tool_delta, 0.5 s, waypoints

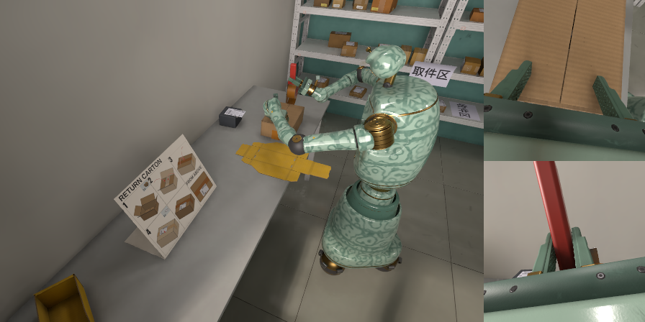R 295 699 1639, -87 -40 30, 38 -16 91, 22. L 211 845 1415, 28 71 64, 92 0 -40, 89. Base. Camera 1725, 0 63 77, 100 0 0

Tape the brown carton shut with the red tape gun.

R522484512500500504478 L493500506500498500501
